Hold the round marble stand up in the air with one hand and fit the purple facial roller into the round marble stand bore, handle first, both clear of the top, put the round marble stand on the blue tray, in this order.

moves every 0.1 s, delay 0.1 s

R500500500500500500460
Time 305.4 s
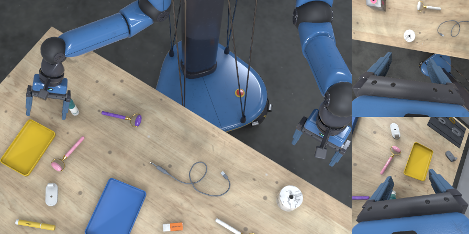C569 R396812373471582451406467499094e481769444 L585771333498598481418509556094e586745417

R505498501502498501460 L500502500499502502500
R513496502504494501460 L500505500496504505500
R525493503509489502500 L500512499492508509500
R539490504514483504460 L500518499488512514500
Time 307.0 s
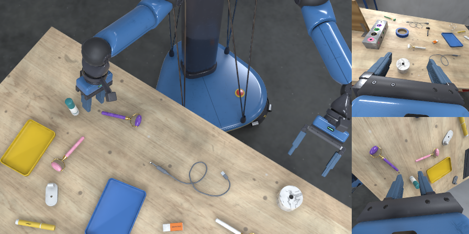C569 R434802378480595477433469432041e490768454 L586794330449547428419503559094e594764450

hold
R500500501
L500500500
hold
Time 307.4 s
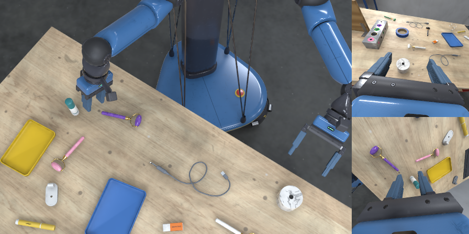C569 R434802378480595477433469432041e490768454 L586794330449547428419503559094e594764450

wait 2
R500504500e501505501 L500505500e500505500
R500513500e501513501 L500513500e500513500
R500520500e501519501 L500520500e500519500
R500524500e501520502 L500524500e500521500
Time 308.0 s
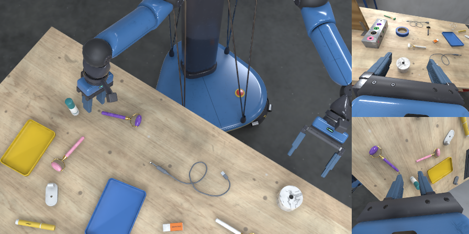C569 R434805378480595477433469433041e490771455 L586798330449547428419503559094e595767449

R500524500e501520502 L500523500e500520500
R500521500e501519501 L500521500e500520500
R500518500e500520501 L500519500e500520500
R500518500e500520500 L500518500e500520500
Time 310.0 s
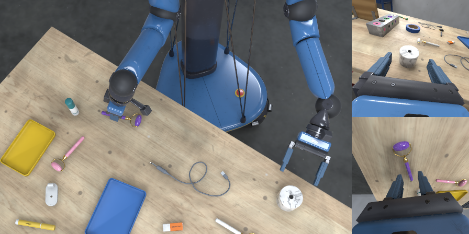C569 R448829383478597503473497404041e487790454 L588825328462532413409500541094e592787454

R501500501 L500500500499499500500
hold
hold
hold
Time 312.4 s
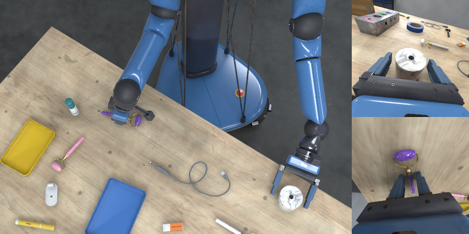C569 R449842383478597505477500403025e487790456 L582834312463531412408500539094e593779434

L500500500500500500460
L500500500500500500460
L500500500500500500490
L500500500500500500490
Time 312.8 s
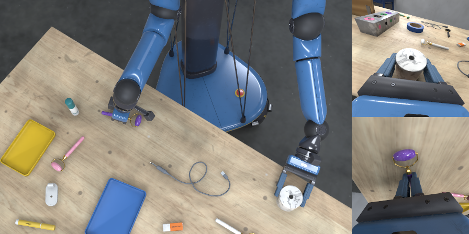C569 R449842383478597505477500403011e487790456 L582834312463531412408500539070e593779434

L500500500500500500490
hold
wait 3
R500494500 L500498500
R501488499 L500496500
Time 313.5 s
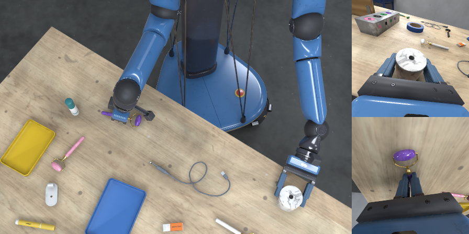C569 R449842384478597505477500403011e487790456 L582834312463531412408500539070e593779434

R505481496498500500500 L500491500
R510474492495500499500 L500486500
R520470485490499497500 L500485501
R530470478486499495500 L500484501
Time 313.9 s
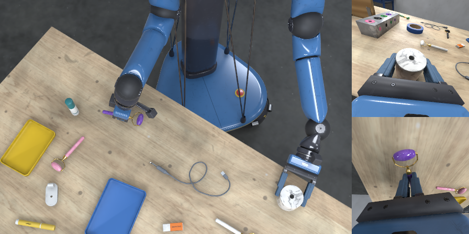C569 R452832380479598499477494403011e487790456 L582831312463532413408500539070e593780436

R536470474484500493500 L499484502499502500500
R538470471483500491500 L496487504499504500500
R539470470483500489500 L494489505499505500500
R539469470483501488500 L492489507499507500500
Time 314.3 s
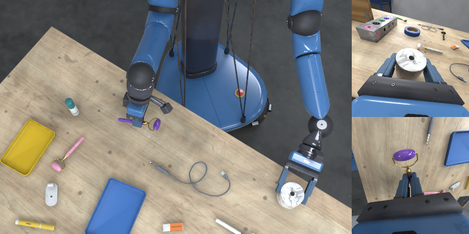C569 R468819368490597476475474407011e486790457 L580826313460531414410500543070e593781438

R539468471484501487500 L491490509500508500500
R541469472485500485500 L491490509500508500500
R543471474486500484500 L491490509499508500500
R546474477487501483500 L491490509499508500500
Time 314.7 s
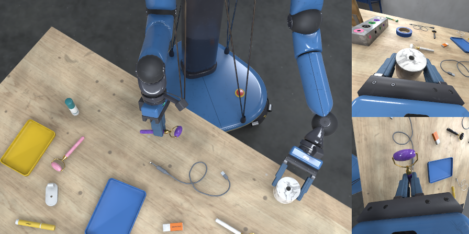C569 R487805356509588454467459415011e484791454 L577822316450532420415501553070e593782440

R550477480489500481500 L491490509500509500500
R552479482490500480500 L492490509500509500500
R553481483491500479500 L492490509499508500500
R553481484492500478500 L491491510499508500500
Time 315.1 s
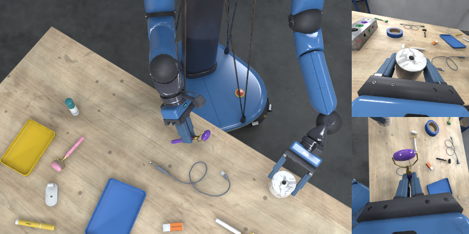C569 R509795347532574441454458422011e483791452 L573818320440532427423501564070e594782440

R553480485493500478500 L491491510500508500500
R553481485495499477500 L491490509500508500500
R553481485497498476500 L491490509499509500500
R553480486498498476500 L492490509499509500500
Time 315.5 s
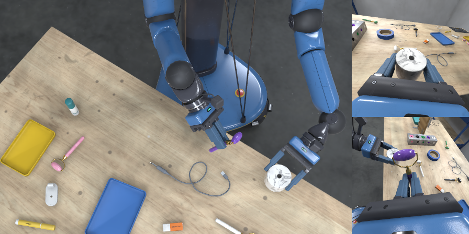C569 R533787341554555436442469424011e483791448 L568815324431532435432502573070e594782440

R552480486499498476500 L493491509500508500500
R550481486500497476500 L493491509500507500500
R544487487501497480500 L494493507500505500500
R536495489502498485500 L496495504499503500500
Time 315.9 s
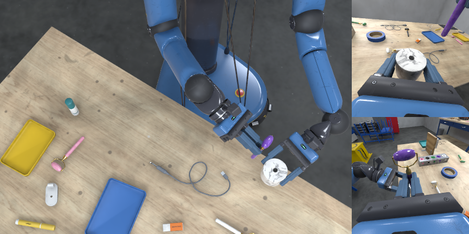C569 R556779335572532439438491422011e486791440 L565811328424532444441502581070e594782439

R525505490501499490500 L498497502499502501500
R515513491
R508512494
R505508497
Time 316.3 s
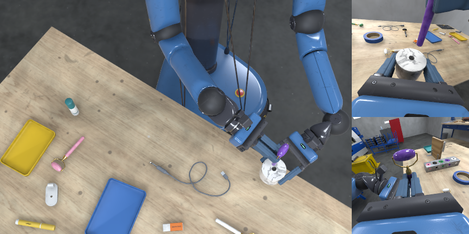C569 R566782330577525440439499421011e488790435 L565811328422532445443502582070e594781439

R502504499
hold
hold
L500498501
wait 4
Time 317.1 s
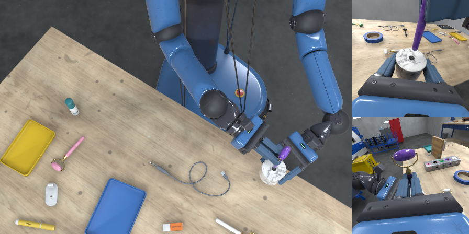C569 R567784330576525440439499421011e489790435 L565811329423532445443502582070e594781439

hold
L500497501
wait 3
R500500501
R500503501500500499500
R500505501
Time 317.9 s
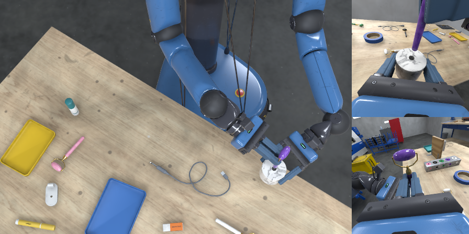C569 R567784330576525440439499421011e489790435 L565811329423532445443502582070e594781439

R500505501
R501504501 L499498501
R501504501
R500505501 L500498501
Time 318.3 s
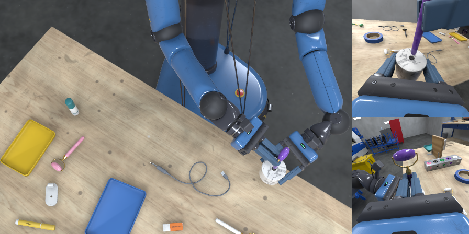C569 R567787330577524440439500421011e489790435 L564811329423532445443502582070e594781439

R500505501
R500504501
R500504501
R500505500
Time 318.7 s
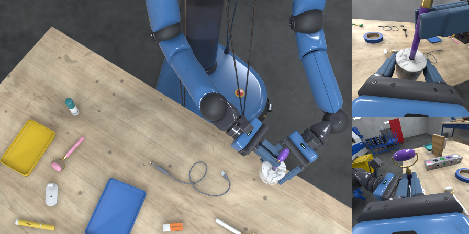C569 R567789330577524440439500421011e488790436 L564811329423532445443502582070e594781439

R500505500
R500504501
R500505501
R500505501
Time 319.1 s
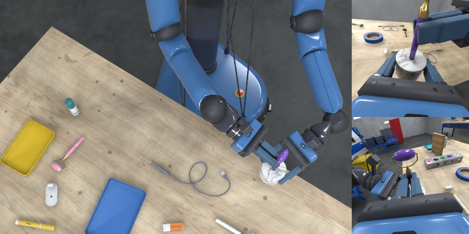C569 R567791330577524440439500421011e488790436 L564811329423532445443502582070e594781439

R500505501
R500505501
R500505501
R500505501
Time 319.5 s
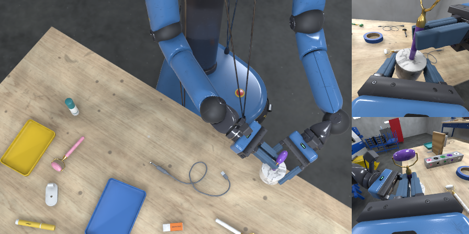C569 R567794330577524440439500421011e488790436 L565810329423532445443502582070e594781439

R500504500
R500504500
R499505501
R499505501
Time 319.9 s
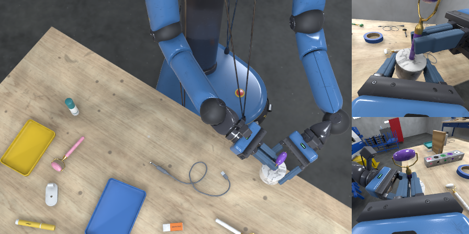C569 R567796329577524440439500421011e488790436 L565811329423532445443502582070e594781439

R500505501
R500504501
R500504501
R500505500
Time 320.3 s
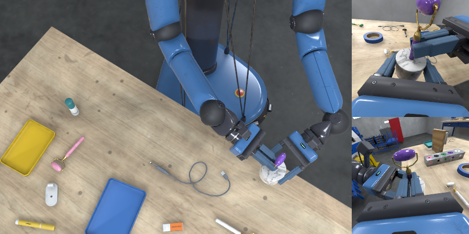C569 R567799330577524440439500421011e488790437 L564810329423532445443502582070e594781439

R500505500
hold
hold
R500501501500500500529
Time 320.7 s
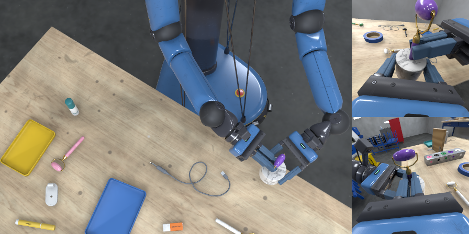C569 R567801329577524440439500421011e488790437 L564811329423532445443502582070e594781439

hold
hold
hold
hold
hold
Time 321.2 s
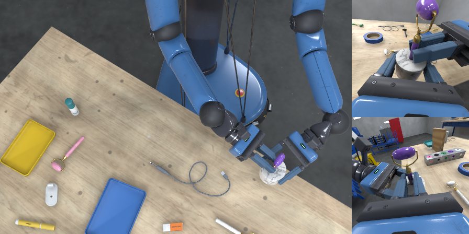C569 R567801329577524440439500421028e488790437 L564810329423532445443502582070e594781439

hold
hold
R499499501
R496499504
R491499508
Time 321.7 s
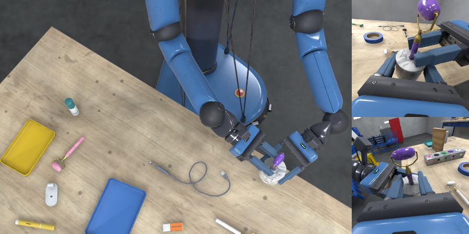C569 R567801330577524440439500421040e488790437 L564810329423532445443502582070e594781439

R483498514500500501500 L502498500500499500500
R477496520500499502500 L506497497500498500500
R476495521502496504500 L517496491500494500500
R479495520504493508500 L530495484500489501500
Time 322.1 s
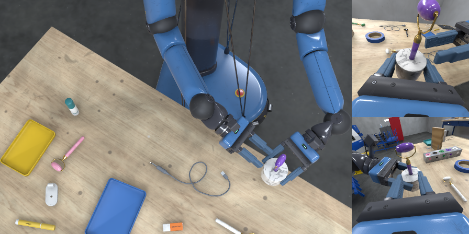C569 R559800336577526442440499420040e485791444 L567810327424532443441502581070e595781439

R482494518507493514500 L540495478500486501500
R483493515510494518500 L545495475500484501500
R482492514513499521500 L547494474500483501500
R481492514514504522500 L547493474500483500500
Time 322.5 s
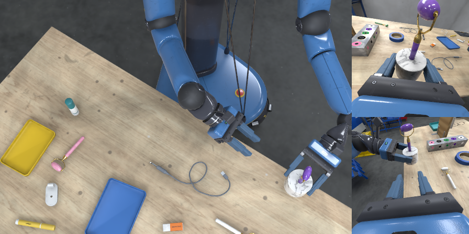C569 R550797344573550453448497415040e484791445 L585809317438532428424500565070e598780436

R480492513513509521500 L546493475500484500500
R480492512512513519500 L544493477500485500500
R485493509509512514500 L534494482500488500500
R490495506506509509500 L523496489500492500500
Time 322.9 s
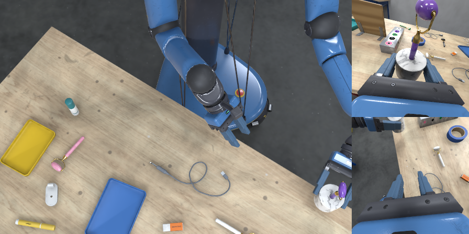C569 R542794349548576456437495423040e487791439 L605807306456532416411500546070e603776431

R495497503503505505500 L511497495499495501500
hold
L499498501500500500500
L499497501
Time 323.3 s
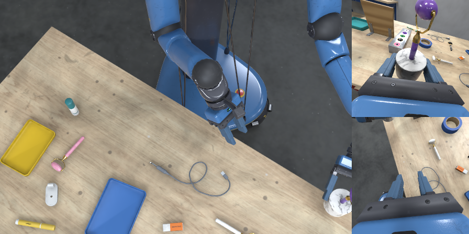C569 R540794350540581456432494427040e488790436 L609807304461532413409500540070e604774429

hold
hold
B500500497
B500501490
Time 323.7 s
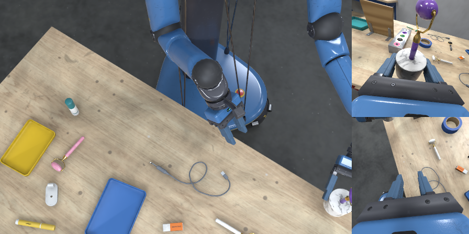C569 R540793350540581456432493427040e488790436 L609806304461532414409499541070e605774429

B500502481
B500503472
B500504464
L499498501499500500500 B501505457
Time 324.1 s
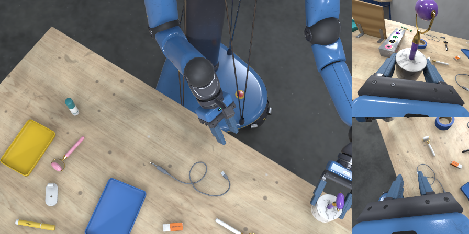C569 R532793350537581454427493432040e487790439 L598806299455532417412499547070e602774425

B501506450
B500507444
B500507438
B501508433
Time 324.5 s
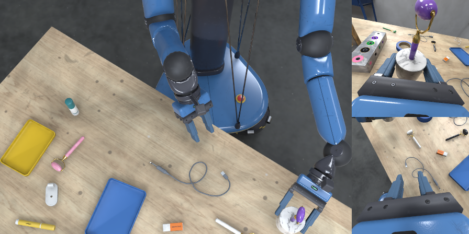C569 R513794351529581448417494444040e483790446 L570807291442532425421500561070e595774415

B501508428
B501508425
B501509422
B501509420
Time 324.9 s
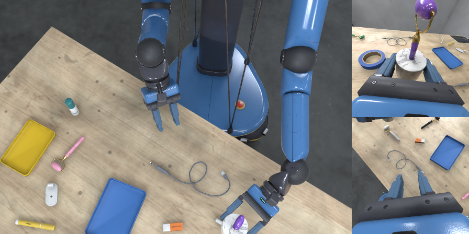C569 R488793359516581443407494464040e480790458 L529807287427532440436500577070e583774403

B501509420
B501509421
B500509422
B501508424
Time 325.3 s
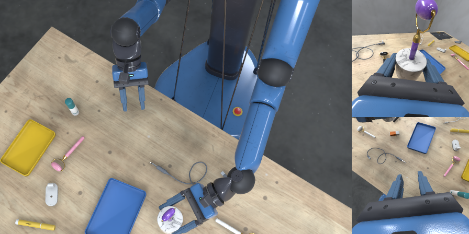C569 R463793374502581441401494488040e480790471 L485807294414532460457500590070e566774392

B501508427
B501508432
B500508437
B500507441
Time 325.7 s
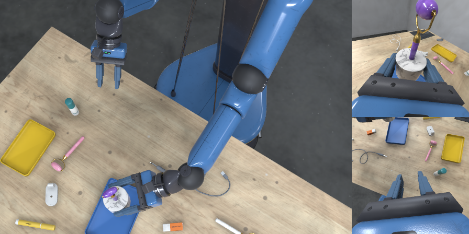C569 R444794392489581442401494511040e482790483 L449807309407532480478500598070e549774387

B500506448
B501505455
B501504463
B500503470
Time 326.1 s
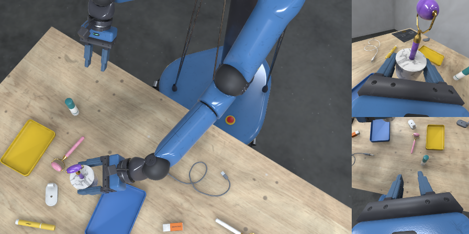C569 R434793406480581444404494526040e486790491 L426806324405532494494500600070e536774386

B500502479
B500502487
hold
hold
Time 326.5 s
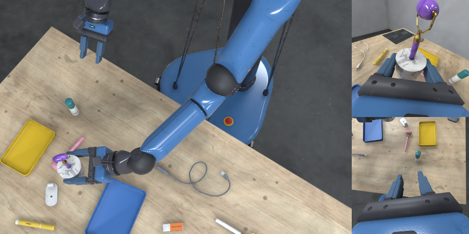C569 R431794412477581446405494531040e488790494 L417807330405532500500500600070e530774386

hold
hold
R500499501
hold
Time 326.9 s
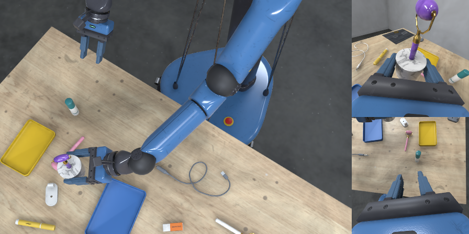C569 R431793412477581446405493531040e488790495 L418807330405532500500500600070e530774386

hold
L502498500
L508500495500498501500
L515502489500495500500
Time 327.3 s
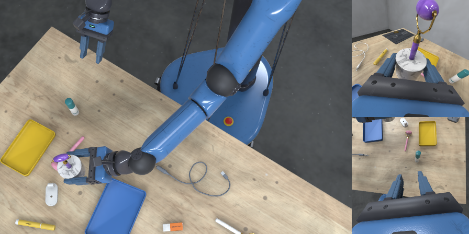C569 R431793412477581446405493531040e488790494 L418807330405532499499500600070e530774386

L526506481500491500500
L536509473500488501500
L540514471500487501500
L539517471499486501500
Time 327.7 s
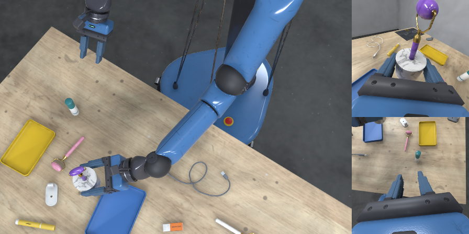C569 R431793412477581446405494531040e488790494 L431811320406532485484499599070e537778388

L536521473499486501500
L532524476500487500500
L523523482500490500500
L515521489500493500500
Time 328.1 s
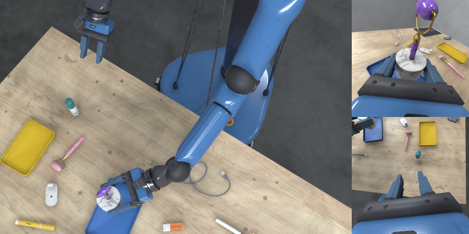C569 R431793412477581446405493531040e488790494 L446821308411531466465500594070e544782391

L508515496
L503509500
hold
L500499501
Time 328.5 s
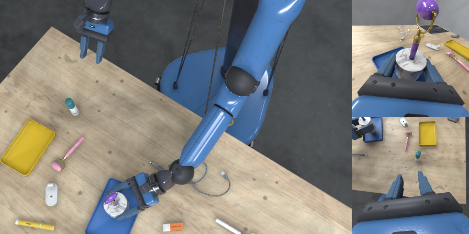C569 R431793412477581446405493531040e488790494 L449828306413532463461500592070e544782390

hold
hold
hold
L500500500
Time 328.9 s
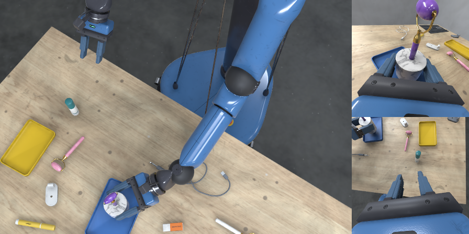C569 R431793412477581446405493531040e488790494 L449828306413532463461500592070e544781390

L500502500
L500503500
L500503500499500501500
L500503500
